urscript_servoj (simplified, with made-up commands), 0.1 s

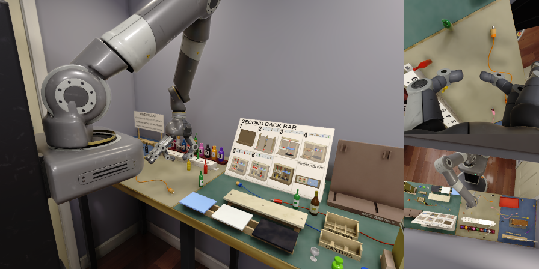R joints 26 45 53 122 -68 59 -112, 448 118 953, -12 -10 -99, -92 38 8, 33, tips 0 -29 158, 30 124 157, 0 27 160, -30 124 157. Torso joints 861. Base. Camera -106 -501 1275, 73 64 -25, 66 -75 1
servoj([0.4474, 0.7880, 0.9210, 2.1338, -1.1792, 1.0308, -1.9481])
rq_move(199)
set_thumb([0.000, -0.029, 0.158])
set_index([0.030, 0.124, 0.157])
set_middle([0.000, 0.027, 0.160])
set_ring([-0.030, 0.124, 0.157])
set_torso([0.861])
set_base([0.000, 0.000, 0.0000])

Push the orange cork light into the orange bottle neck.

servoj([0.3482, 0.7933, 0.8644, 2.1511, -1.2371, 1.1606, -1.9708])
set_thumb([0.000, -0.030, 0.158])
set_index([0.030, 0.125, 0.157])
set_base([0.000, 0.000, 0.0001])
